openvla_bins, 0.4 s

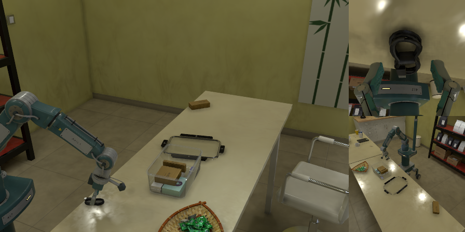R -323 332 1465, -33 85 42, -6 43 -90, 56. Base. Camera 1807, -2 -90 -43

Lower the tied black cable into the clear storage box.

129 137 132 128 128 128 203 128 128 128
